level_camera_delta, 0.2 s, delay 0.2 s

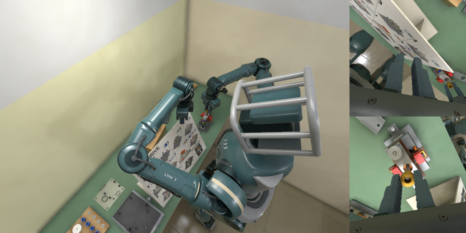R 193 797 646, -1 100 0, 58 0 -81, 19. L 25 627 452, 0 100 0, 5 0 100, 14. Base. Camera 958, -1 80 60, 100 1 0

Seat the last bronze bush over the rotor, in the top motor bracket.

R500520500500500500481 B500500500
